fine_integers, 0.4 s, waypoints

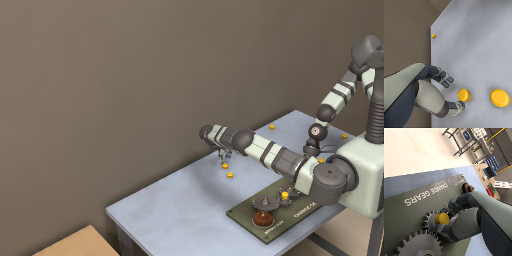R 298 7 61, 3 0 -100, -24 97 -1, 16, tips 11 24 104, 20 53 105, 4 53 104, -8 36 47. L 648 98 46, 0 -1 -100, -30 95 -1, 39, tips 13 -13 104, 20 -65 105, 5 -65 105, -8 -34 55. Base. Camera -586 1197 1209, 68 -52 -52, -63 -77 -6
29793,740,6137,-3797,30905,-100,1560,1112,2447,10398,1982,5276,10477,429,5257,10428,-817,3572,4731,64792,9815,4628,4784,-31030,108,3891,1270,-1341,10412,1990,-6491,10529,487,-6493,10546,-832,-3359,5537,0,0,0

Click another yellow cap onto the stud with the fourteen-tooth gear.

29795,743,6173,-3799,30896,-125,1735,1122,2330,10404,1993,5397,10490,428,5372,10446,-815,3533,4725,64803,9830,4626,4786,-31032,95,3885,1277,-1292,10414,1987,-6469,10527,484,-6499,10542,-834,-3354,5473,8,-1,0
